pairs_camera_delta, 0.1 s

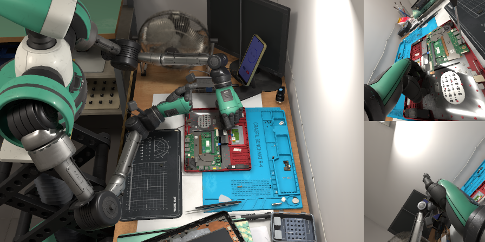R 21 -130 1638, 37 -85 37, 87 18 -46, 0, tips 54 100 77, 23 46 56, 6 44 53, -13 42 47, -29 40 44. L 145 18 1787, 7 74 67, -29 -63 72, 1, tips 18 -35 107, 18 -59 108, 6 -43 74, -10 -40 66, -22 -39 60. Base. Camera 1246, -6 -73 -68

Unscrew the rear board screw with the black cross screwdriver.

R: position x=+19 y=+7 z=-7 rotation rx=+1.6 ry=+17.5 rz=+17.2 thumb thumb_x=+1 thumb_y=+0 thumb_z=+0 index index_x=+0 index_y=+2 index_z=-1 middle middle_x=+0 middle_y=+3 middle_z=-1 ring ring_x=+0 ring_y=+2 ring_z=-1 little little_x=+0 little_y=+1 little_z=+0 | L: position x=+0 y=+4 z=+5 rotation rx=+0.6 ry=-0.3 rz=+0.3 grip=+1 thumb thumb_x=+0 thumb_y=+0 thumb_z=-1 index index_x=-1 index_y=-2 index_z=+1 middle middle_x=+0 middle_y=+0 middle_z=+0 ring ring_x=+0 ring_y=+0 ring_z=+0 little little_x=+0 little_y=+0 little_z=+0 | base forward=+0 left=+0 turn_left=+0.0
